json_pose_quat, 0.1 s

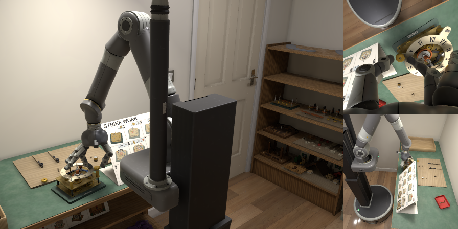R 439 117 122, 1 0 -100, 45 89 1, 33, tips 0 -29 176, 30 123 158, 0 27 178, -30 124 158. Base. Camera -746 699 842, 71 -61 -35, -65 -76 3
{"arm": {"position": [0.439, 0.117, 0.122], "rotation": [0.002, 0.230, 0.973, 0.002], "gripper": 0.033, "thumb": [0.000, -0.029, 0.176], "index": [0.030, 0.123, 0.158], "middle": [0.000, 0.027, 0.178], "ring": [-0.030, 0.124, 0.158]}, "base": [0.000, 0.000, 0.000]}

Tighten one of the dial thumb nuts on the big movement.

{"arm": {"position": [0.438, 0.117, 0.121], "rotation": [0.002, 0.022, 1.000, 0.002], "gripper": 0.034, "index": [0.030, 0.124, 0.158], "ring": [-0.030, 0.125, 0.157]}}
